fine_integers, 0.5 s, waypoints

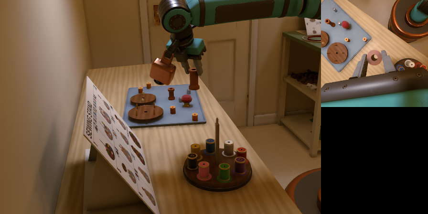R 599 -293 253, -42 -22 -88, -45 89 0, 35. Camera 1229 633 601, -44 -81 -39, -87 50 -6
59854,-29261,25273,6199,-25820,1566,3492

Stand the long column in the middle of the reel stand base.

66576,-8496,25148,8546,-25273,1984,2503
